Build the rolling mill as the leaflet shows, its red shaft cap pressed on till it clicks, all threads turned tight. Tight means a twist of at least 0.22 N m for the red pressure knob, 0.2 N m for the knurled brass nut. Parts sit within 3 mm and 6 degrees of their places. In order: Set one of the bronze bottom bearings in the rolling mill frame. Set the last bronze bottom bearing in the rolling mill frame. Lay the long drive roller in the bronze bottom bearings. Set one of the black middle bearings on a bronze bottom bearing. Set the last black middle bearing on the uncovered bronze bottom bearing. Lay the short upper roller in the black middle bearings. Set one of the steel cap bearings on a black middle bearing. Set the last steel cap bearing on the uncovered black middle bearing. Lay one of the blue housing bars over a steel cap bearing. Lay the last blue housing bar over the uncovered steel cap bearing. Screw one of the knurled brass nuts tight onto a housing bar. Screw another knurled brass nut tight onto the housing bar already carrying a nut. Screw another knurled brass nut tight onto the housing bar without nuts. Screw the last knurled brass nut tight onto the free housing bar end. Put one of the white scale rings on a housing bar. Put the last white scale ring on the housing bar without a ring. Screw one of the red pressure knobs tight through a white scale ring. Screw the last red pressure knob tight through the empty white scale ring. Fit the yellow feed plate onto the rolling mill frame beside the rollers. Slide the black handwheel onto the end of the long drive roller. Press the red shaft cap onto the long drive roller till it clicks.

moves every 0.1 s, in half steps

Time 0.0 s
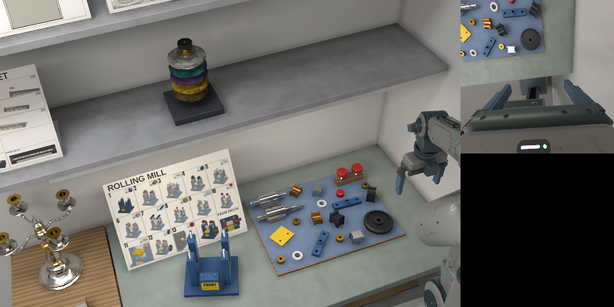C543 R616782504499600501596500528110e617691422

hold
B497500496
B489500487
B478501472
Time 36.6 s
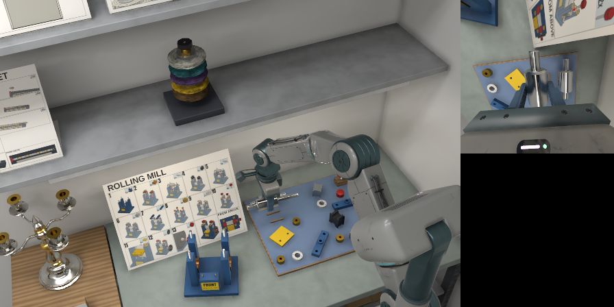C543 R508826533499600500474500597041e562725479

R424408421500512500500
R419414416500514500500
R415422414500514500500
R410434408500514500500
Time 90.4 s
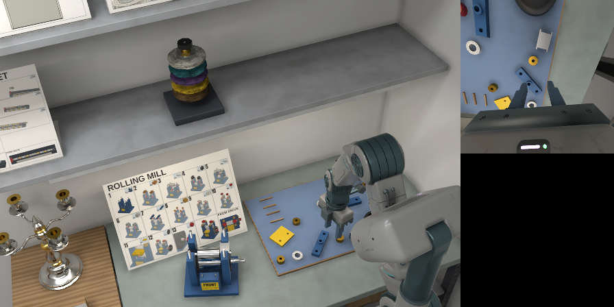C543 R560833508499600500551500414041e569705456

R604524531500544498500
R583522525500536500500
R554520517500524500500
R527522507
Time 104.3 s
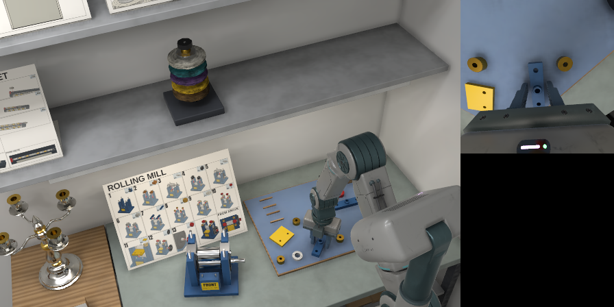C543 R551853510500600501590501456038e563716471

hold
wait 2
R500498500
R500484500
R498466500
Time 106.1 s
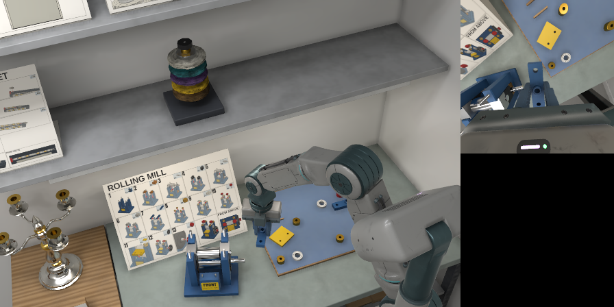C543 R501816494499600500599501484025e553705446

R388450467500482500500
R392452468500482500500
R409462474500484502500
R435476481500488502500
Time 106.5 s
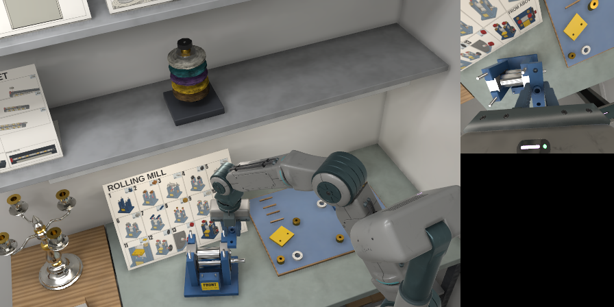C543 R479806488500600500600500497025e545708444

R465496489
R485510495
R496512499
R500506500
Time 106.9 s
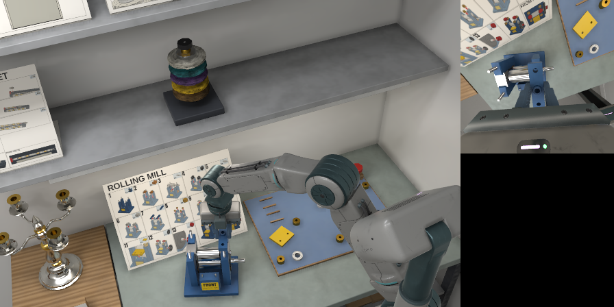C543 R475807486499600500600501499025e543710445

hold
R500500500
hold
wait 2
R502500500
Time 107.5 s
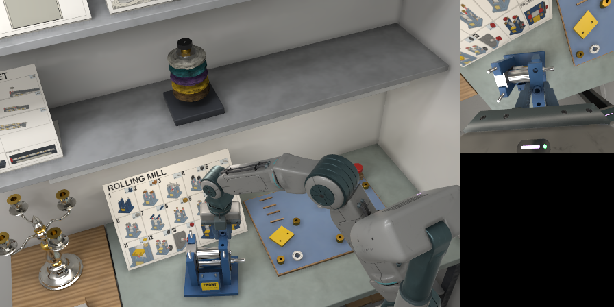C543 R475808486499600500600501499025e542710445

R502502498500498500500
R502506498500498498500
R500506498500498498500
R500506500
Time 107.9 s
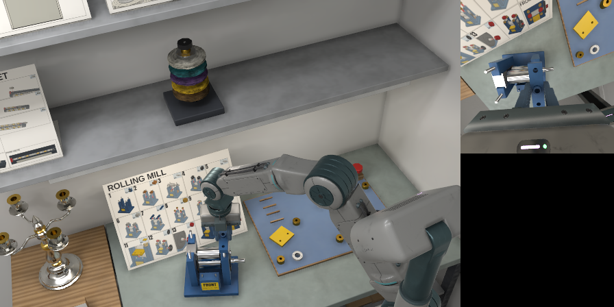C543 R475809486500600500600500500025e542711445

R500506500
R500506500
R500508500
R500508500
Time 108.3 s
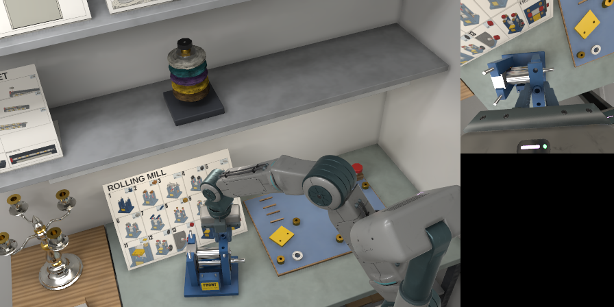C543 R475811486500600500600500500025e541711446

R502508498
hold
hold
R500498500
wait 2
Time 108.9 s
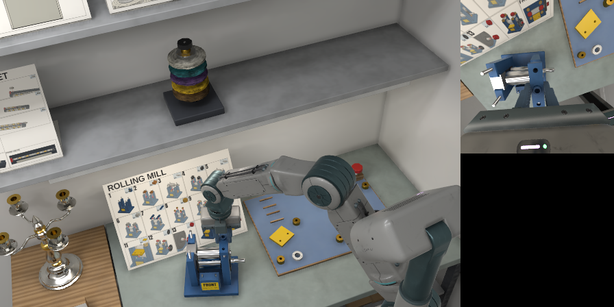C543 R475812486500600500600500500025e541712446

R500508500
R502518500
R502526500
R500524500
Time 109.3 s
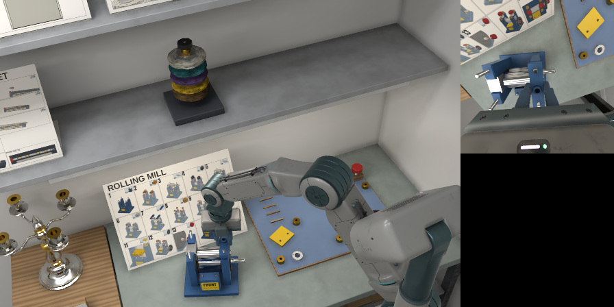C543 R475816486500600500600500500025e540713446

R500516500
R500508500
R500504500
hold
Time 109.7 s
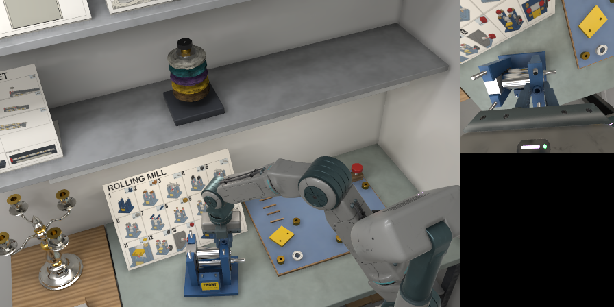C543 R475818486500600500600500500025e539714447

hold
R500498500
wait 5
R500500500500500500510
R500500500500500500507
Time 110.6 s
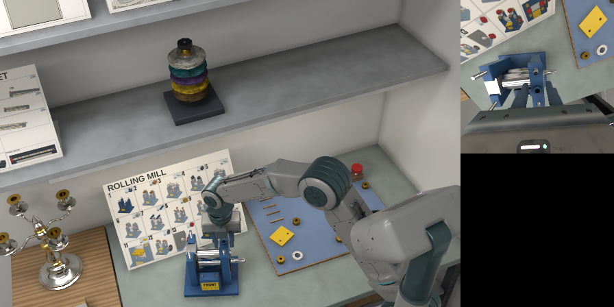C543 R475818486500600500600500500036e539714447

hold
hold
R502494500
R502480500
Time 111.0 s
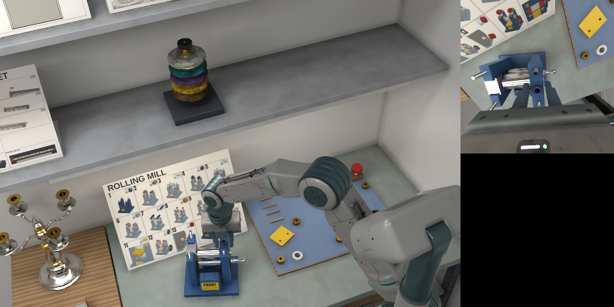C543 R475817486500600500600500500032e539714447

R504458501
R509434504500502500500
R522428513500508500500
R543448527500516500500
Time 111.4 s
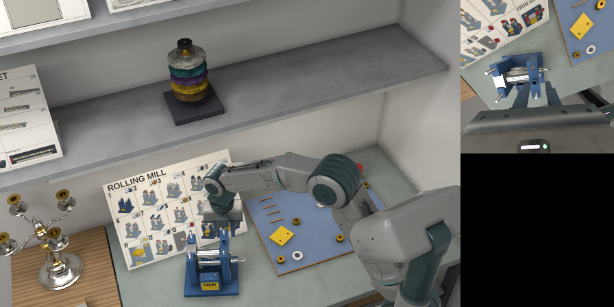C543 R477805488500600500600500497032e544710445

R567482542500524500500
R591514557500530500500
R605532566500536500503
R612540570500540500500
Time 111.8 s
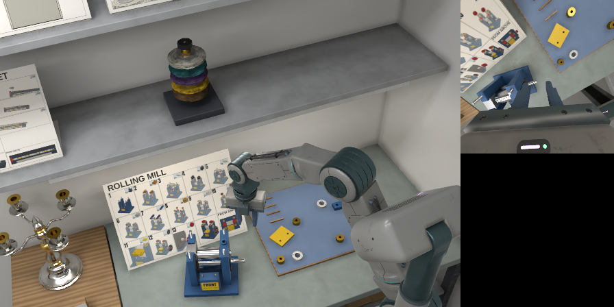C543 R493807498499600500598501479035e551706446

R612540570500540500500
R612540570500540500500
R612540570500538500500
R612540570500540500500
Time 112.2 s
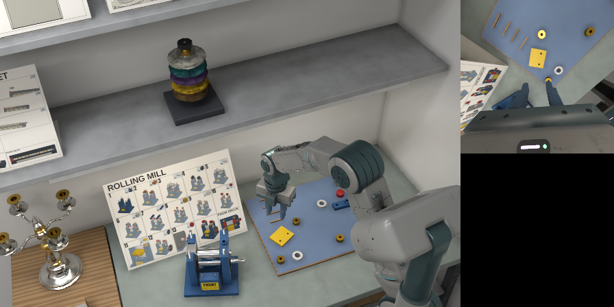C543 R518816514499600500586501450035e556707452

R612540570500540500500
R612540570500540500500
R612540572500538500500
R612542570500538500500
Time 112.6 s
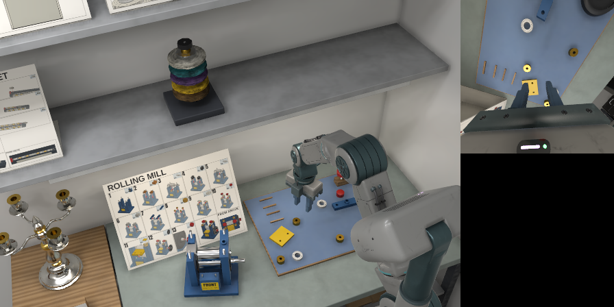C543 R541824528499600500569501428035e561710461

R612540572500540500503
R612540570500540498500
R612540570500540498500
R611542569502538500500
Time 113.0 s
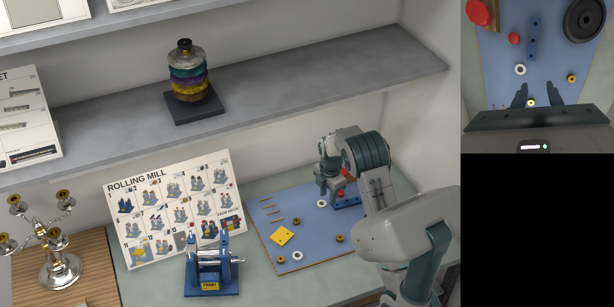C543 R563832542500600500547500412038e566717473

R603538566502536500500
R587532554502530500500
R563528539500522500500
R534526521500512500500
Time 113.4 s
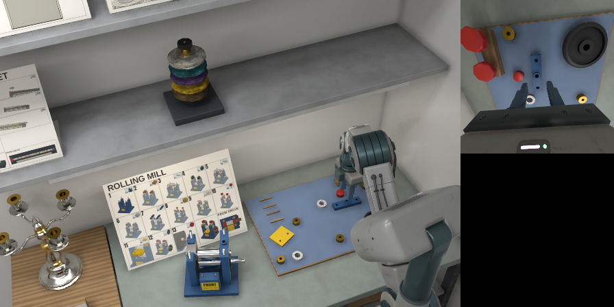C543 R579839552499600500529500404038e573725483

R514524509500506500500
R502516502
R500508500
hold
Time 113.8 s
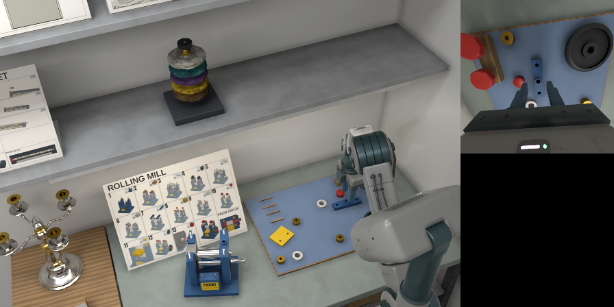C543 R580842553499600500527501404038e574728485

hold
R500500500
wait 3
R500510498
R501522496
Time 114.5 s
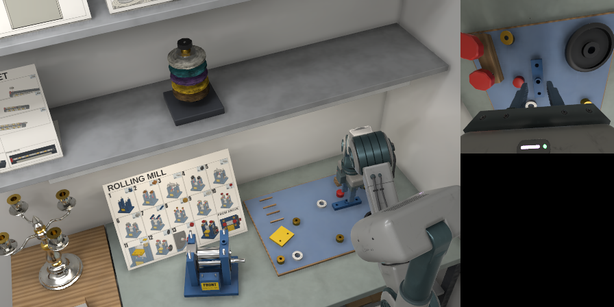C543 R580843553499600500527501404038e574728485

R501538496
R500546498
R500544500
R502530500
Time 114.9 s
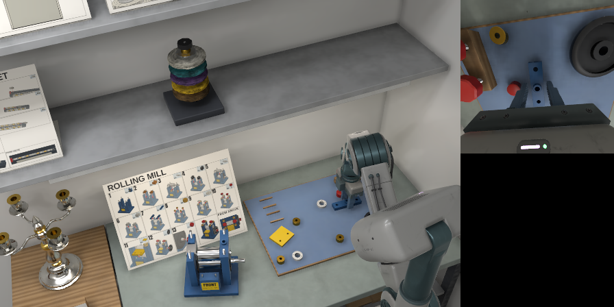C543 R580852553499600500527500404038e573732488

R502514500
R500506500
hold
hold
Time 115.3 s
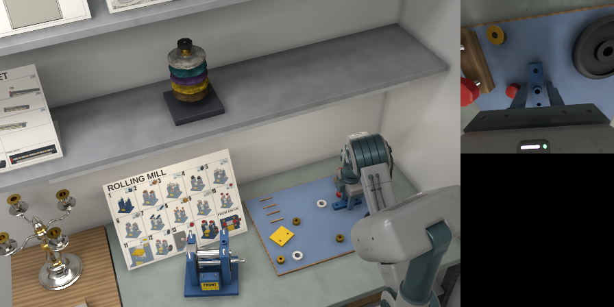C543 R580853553499600500527501404038e573734489

hold
R500500500500500498461
hold
hold
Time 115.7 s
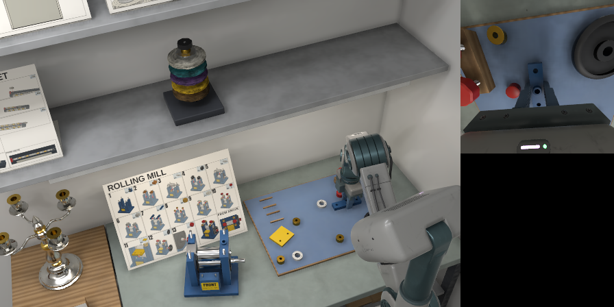C543 R580853553500600500527501404025e573734489

hold
R500498500
R500482498
R498462498
R485430493502496500500
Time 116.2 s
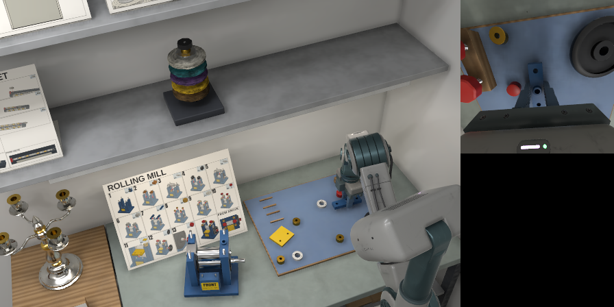C543 R580850553500600501527501404025e573732488

R469410483500490500500
R439410469500482500500
R411426456500476500500
R393440446500470500500
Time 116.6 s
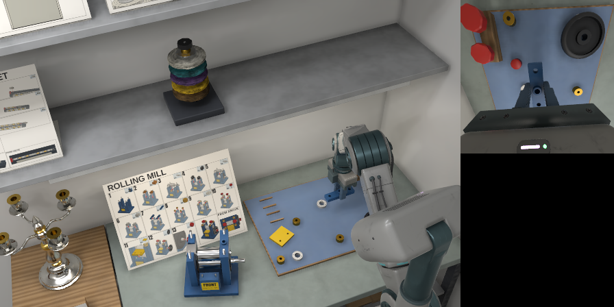C543 R569834547500600501538501407025e569721477

R385444442498468500500
R383446442498468500500
R383448442500468500500
R381452441500466500500
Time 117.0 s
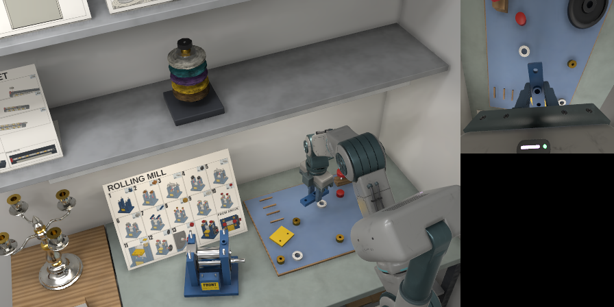C543 R549824537500600501555501417025e561713465

R382454439500466500500
R381458441498466500500
R379460441500466500500
R380466439500466500500
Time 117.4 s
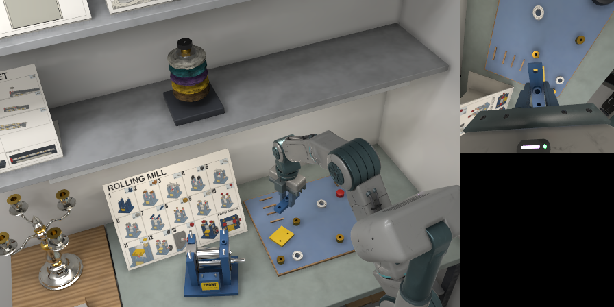C543 R522815523500600501575500434025e555709456

R378468439500466502500
R378472439498466500500
R378476439500466500500
R376482438500466500500
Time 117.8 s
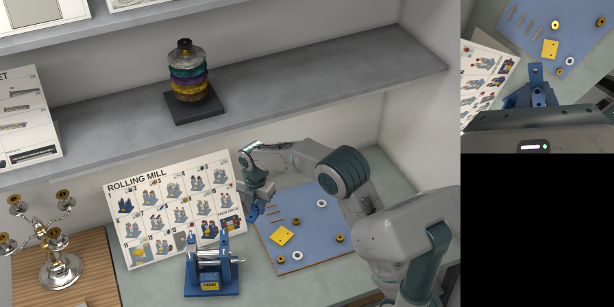C543 R497809510500600500589500454025e548710451

R376486438500464502500
R376490438500464500500
R376492438500464500500
R376492436500466500500
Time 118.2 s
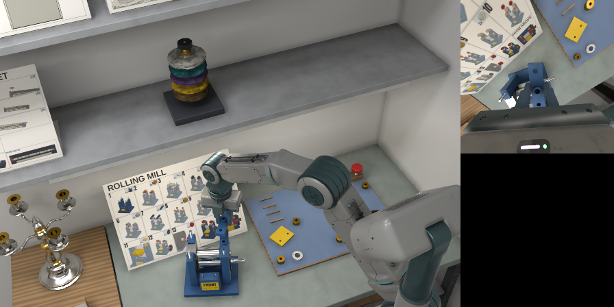C543 R472807498500600501597500478025e537715448

R381492441500468502500
R400494449500472502500
R424498462500478500500
R456508477500486500500
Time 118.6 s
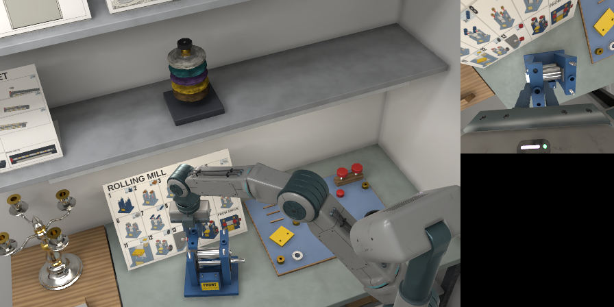C543 R452806487500600500600500497025e526724447

R482516490
R496514499
R500506500
hold
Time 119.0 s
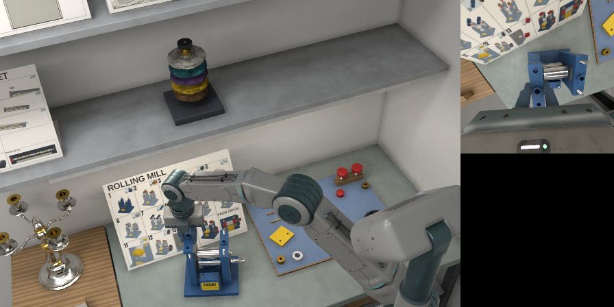C543 R449809486500600500600500500025e524726447

hold
R502498500
hold
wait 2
R502500502500500502500
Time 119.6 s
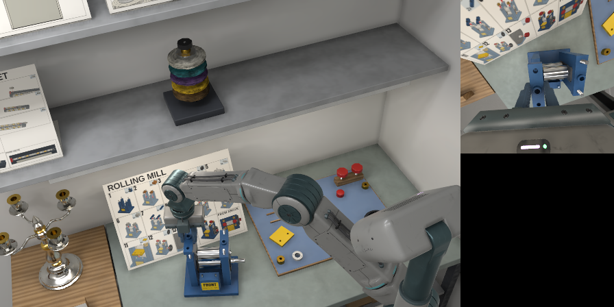C543 R449809486500600500600500500025e524726447

R502502502
R502504502498498502500
R500506500
R500508500500500500500
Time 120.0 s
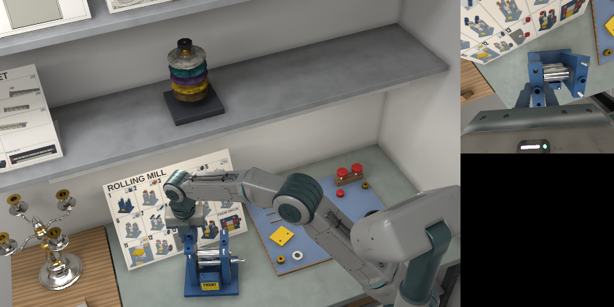C543 R449810486499600499600501501025e525727448

R500508498
R500506498
R500504500
R502502500
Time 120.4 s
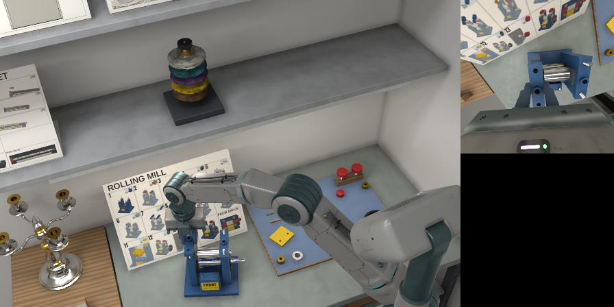C543 R449812486499600500600501500025e524727448

hold
hold
hold
R500508500
R500518500
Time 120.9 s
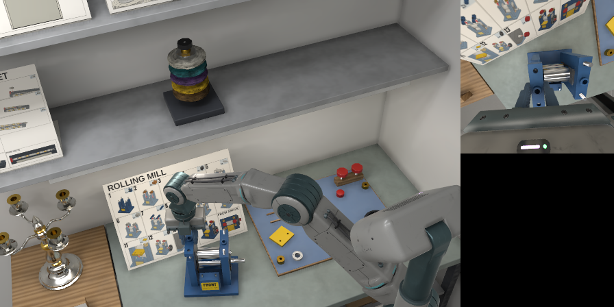C543 R449812486499600500600501500025e524727448

R500524500
R500522500
R500516500
R500510500
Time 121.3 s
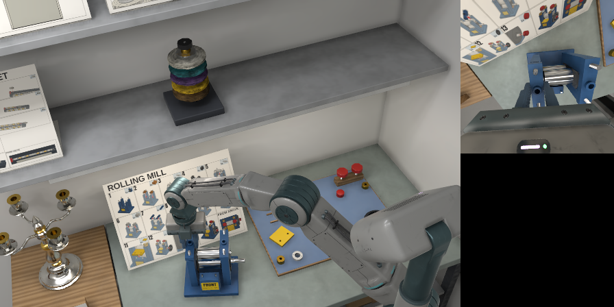C543 R449817486499600500600501500025e523729448

R500504500
hold
hold
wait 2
R502502500500500500510
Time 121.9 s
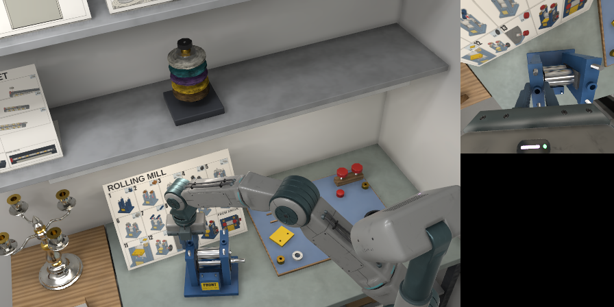C543 R449818486499600500600501500025e523729448

R502502500500500500507
hold
hold
R500496500
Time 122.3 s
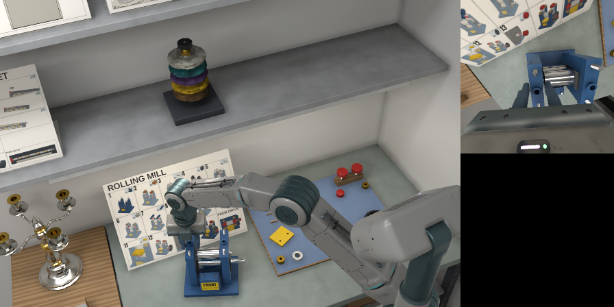C543 R449818486499600500600501500032e523729448

R500482500
R500462500
R506438499500496500500e520478500
R516424501500490500500
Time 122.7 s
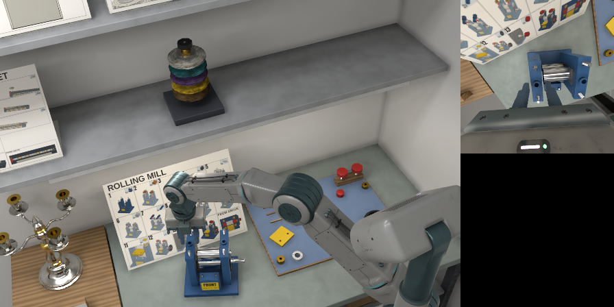C543 R450809486499600500600501502032e525727448

R536436505500478500500
R556462507500464500503
R582494510500446500500
R601512514500432500500
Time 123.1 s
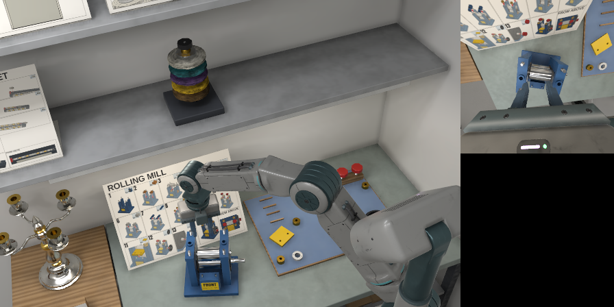C543 R462803488499600500595501531035e534718448

R615524515500424500500
R618532514500422500500
R618548514500422498500
R614564513500424498500
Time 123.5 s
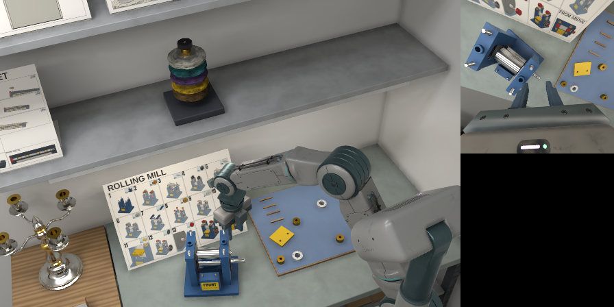C543 R486811491499600500566500575035e549709450

R609578514498426498503
R604586513498430500500
R599590514500432500500
R594588511500436500500
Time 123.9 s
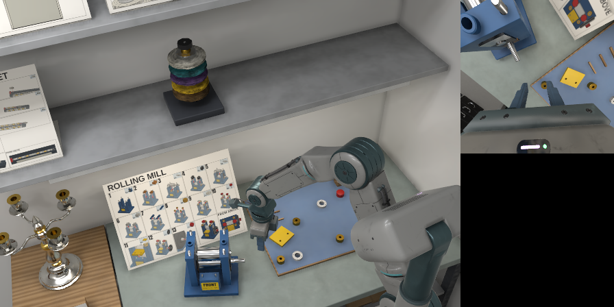C543 R504827494499600500529500596038e558709457

R580574510500446500500
R562558508500460500500
R538544504500476500500
R516534501
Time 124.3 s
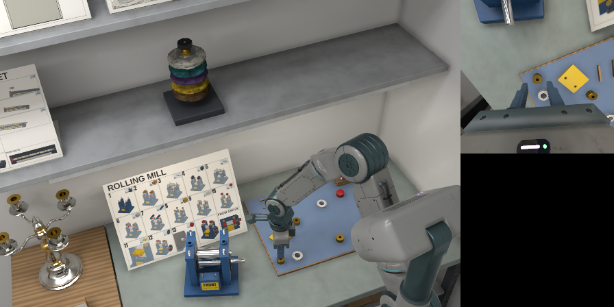C543 R517840495499600500498500600038e562712464

R504520501500496500500
R500510502
R502504500
hold
